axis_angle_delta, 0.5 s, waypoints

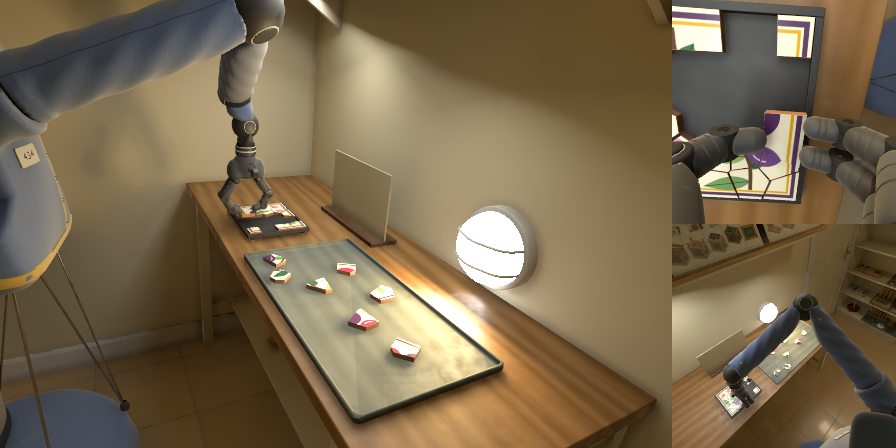R 628 192 49, 1 1 -100, -99 -16 -1, 31, tips 0 -28 160, 15 26 160, -15 25 160. Base. Camera 472 -1062 519, 32 87 -37, 95 -31 7

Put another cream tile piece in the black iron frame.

position: 0.0 -0.2 -1.0; rotation: 0.04 0.03 1.00 2.2; gripper: 1.6; thumb: 0.0 0.5 -0.2; index: 0.0 -0.5 -0.2; middle: 0.0 -0.4 -0.1
base: 0.0 0.0 0.0
